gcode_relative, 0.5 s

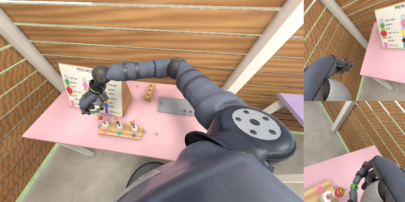R 503 41 178, 1 0 -100, 17 99 0, 3, tips 18 33 107, 19 58 108, 6 43 69, -10 41 61, -21 40 55. L 444 353 442, 0 0 -100, -100 0 0, 96, tips 15 12 123, 21 -106 124, 4 -106 125, -13 -107 122, -28 -104 102. Base. Head -34 52. Camera 112 -43 624, 51 -35 -79, -56 -83 0

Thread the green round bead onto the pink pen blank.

T1 G91 G1 X-3.4 Y-0.6 Z-6.7 A-1.4 B1.0 C0.0 S0.0
